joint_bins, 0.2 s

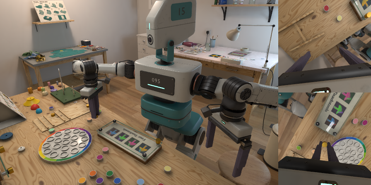R joints 96 55 -75 120 -77 105 -41, 372 -227 93, 0 -1 -100, 95 31 0, 22. L joints 138 80 -115 114 -72 107 0, 346 394 126, -1 -1 -100, -58 -82 1, 128. Torso joints 197. Base. Camera 907 479 617, -71 -55 -43, -60 80 -3

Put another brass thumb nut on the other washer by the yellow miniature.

131 96 122 118 127 124 124 24 128 128 128 129 128 127 128 255 129 128 128 128
